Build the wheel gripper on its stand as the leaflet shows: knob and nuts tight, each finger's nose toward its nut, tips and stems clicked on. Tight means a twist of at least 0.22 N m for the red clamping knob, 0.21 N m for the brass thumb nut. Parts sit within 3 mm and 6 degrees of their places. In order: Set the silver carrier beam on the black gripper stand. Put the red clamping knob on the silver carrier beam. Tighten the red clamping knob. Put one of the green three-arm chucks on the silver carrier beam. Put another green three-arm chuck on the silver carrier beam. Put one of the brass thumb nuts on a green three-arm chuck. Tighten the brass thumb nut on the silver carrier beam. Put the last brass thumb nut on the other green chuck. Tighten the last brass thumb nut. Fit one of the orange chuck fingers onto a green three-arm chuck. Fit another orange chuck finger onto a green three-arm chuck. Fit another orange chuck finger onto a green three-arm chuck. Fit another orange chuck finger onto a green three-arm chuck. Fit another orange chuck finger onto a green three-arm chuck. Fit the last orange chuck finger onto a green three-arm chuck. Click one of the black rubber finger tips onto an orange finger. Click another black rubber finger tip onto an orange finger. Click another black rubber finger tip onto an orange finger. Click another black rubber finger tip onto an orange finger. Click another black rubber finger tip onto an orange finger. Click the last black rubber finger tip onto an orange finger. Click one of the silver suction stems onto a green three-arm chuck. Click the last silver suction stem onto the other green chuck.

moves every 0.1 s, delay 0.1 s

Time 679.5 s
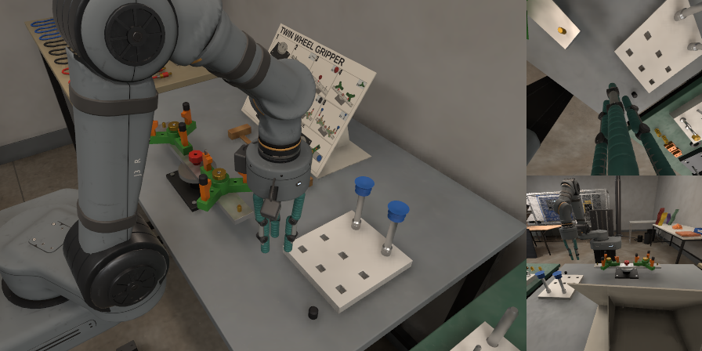C538 R503637372499600500583501555032e463529345

R537531464
R529532471
R520531480
R512525490
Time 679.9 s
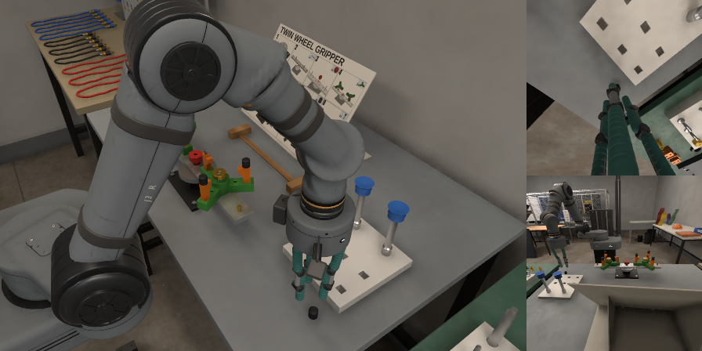C538 R517651358498600500583501555032e477536342

R505517497
R501509500
hold
hold
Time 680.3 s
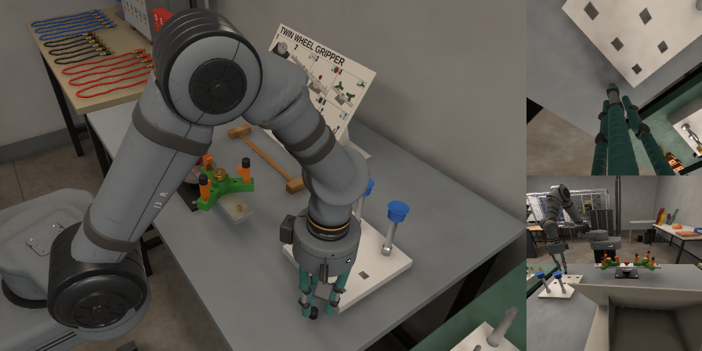C538 R519657356499600500583501555032e483539342

hold
hold
R500503501
R499507501
R498513501
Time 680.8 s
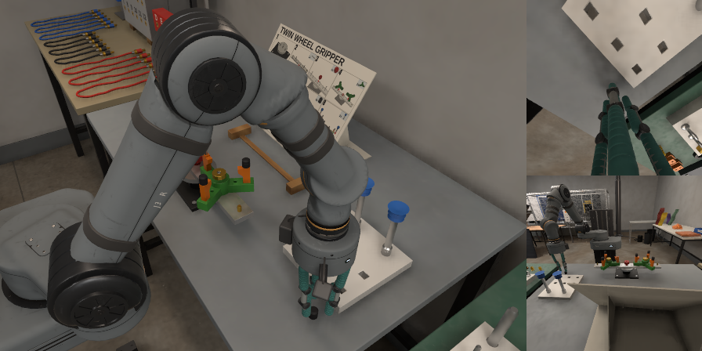C538 R519658356500600500583500555032e483539343

R498515501
R499513501
R500508501500500499476
R500504500
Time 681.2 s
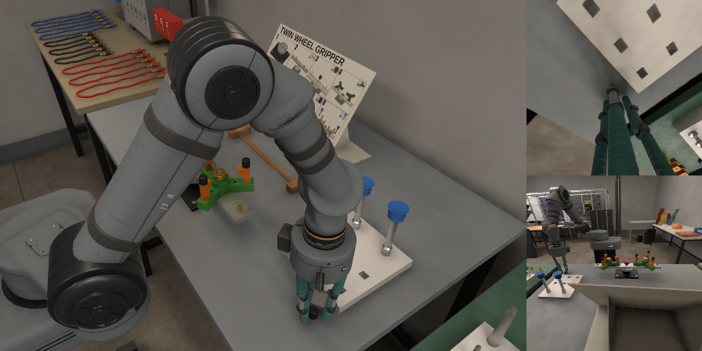C538 R518663357500600500583501555032e486542344

hold
hold
hold
hold
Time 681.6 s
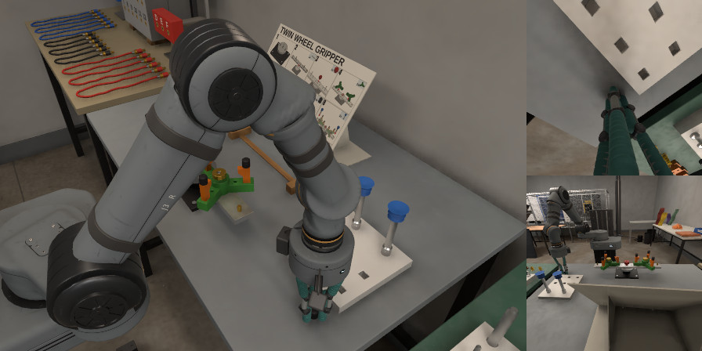C538 R518664357501600500583500555017e486542344

hold
hold
R500499500
R500494500
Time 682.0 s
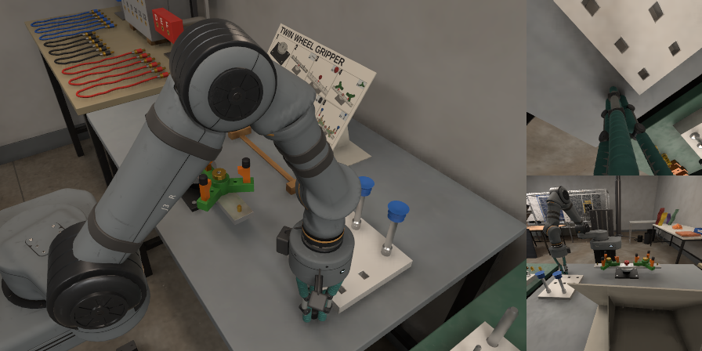C538 R518664357501600500583500555016e486542344

R499488501
R496480506
R491472513
R483468525500500501500
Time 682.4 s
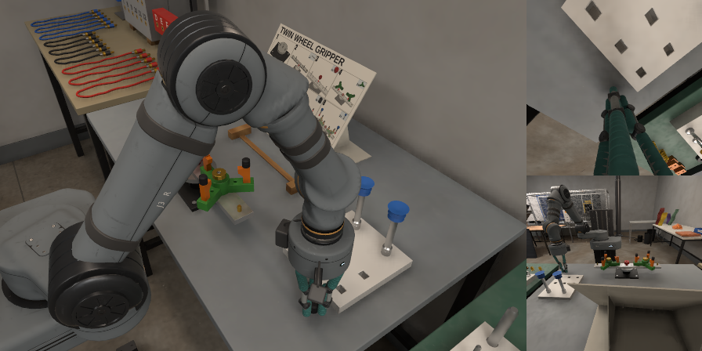C538 R518659358501600500583499555016e482539344

R475468536
R470472543
R468475546
R467478548
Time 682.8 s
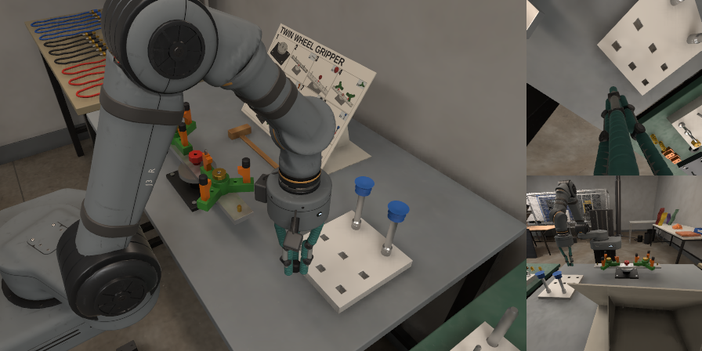C538 R508645372501600500583499555016e470532348

R467481548
R467482549
R467482549
R466483549
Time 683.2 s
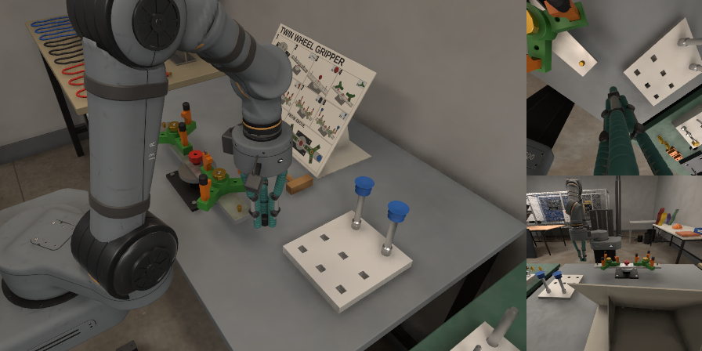C538 R494636392501600499583499555016e463530354

R466483549501500501500
R466483548
R466484548
R468486547
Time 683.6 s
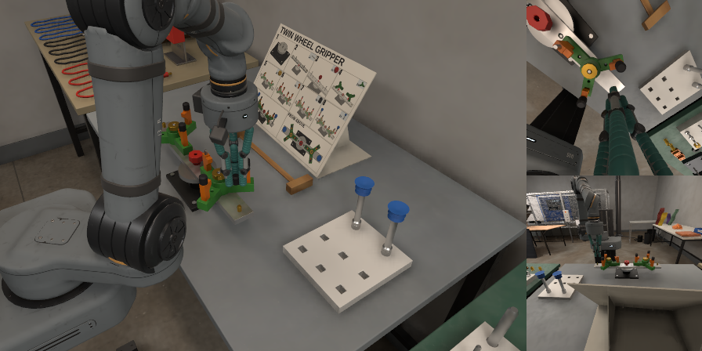C538 R480628414501600499584500555016e459529364

R469489545
R474493538e496507527
R480498529
R488504517
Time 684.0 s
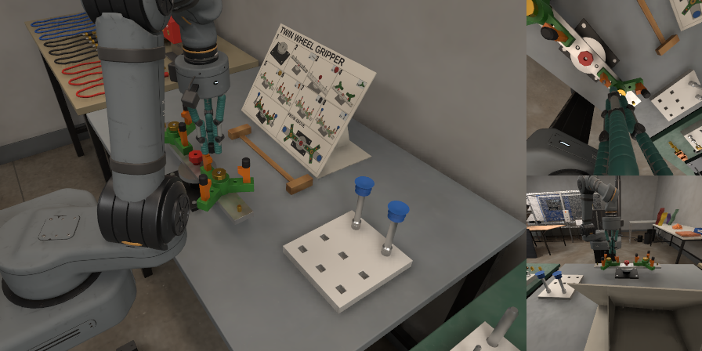C538 R467623433501600499583500555016e457531378

R496507508
R499505502
hold
hold
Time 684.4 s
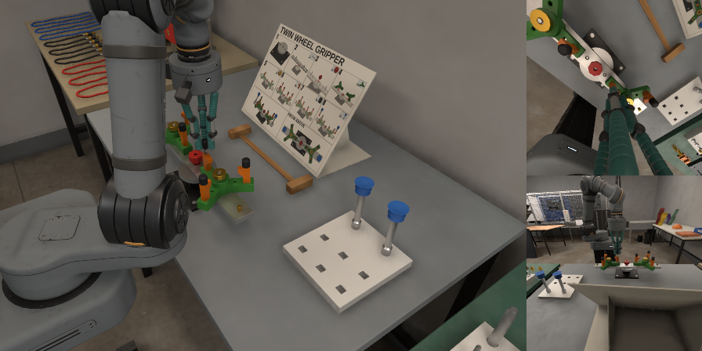C538 R463625438500600500583500555016e456532382

hold
hold
R500501500
R500501499
R499502499500500501500
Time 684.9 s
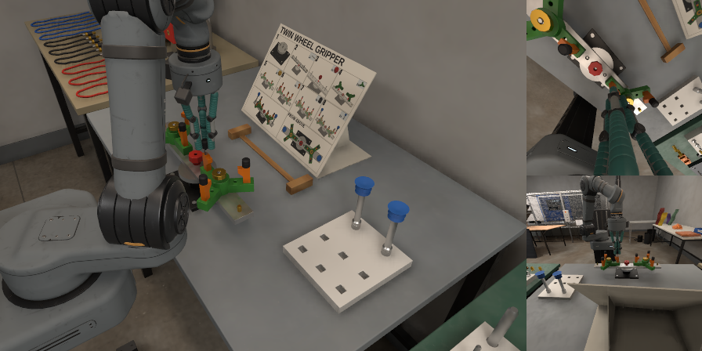C538 R463625438500600500583500555016e456532382

R499504499
R500505499
R500505500
R500505500
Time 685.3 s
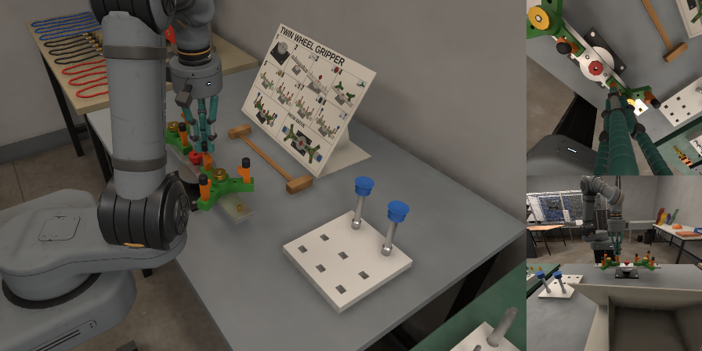C538 R463627437500600500583500555016e457532382

R500505500
R500505500
R500505500
R500505500
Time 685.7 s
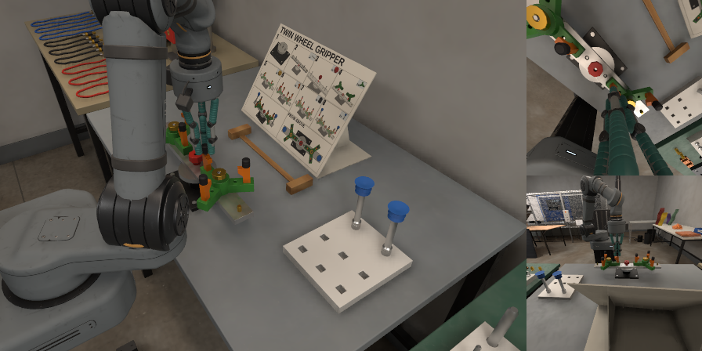C538 R463629437500600500583500555016e457533383

R500506499
R500507499
R500507500
hold
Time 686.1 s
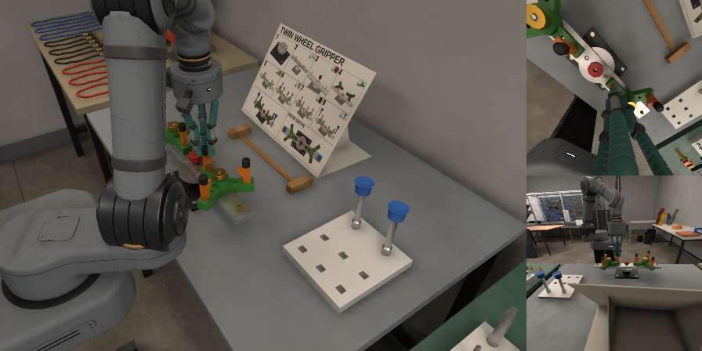C538 R463630437500600500583500555016e457533383

R500501499
R500500499
hold
hold
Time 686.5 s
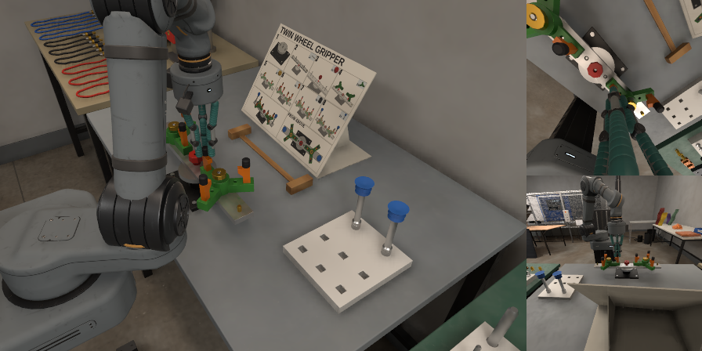C538 R463630437500600500583500555016e457533383

R500500500500500500515
R500500500500500500512
hold
hold
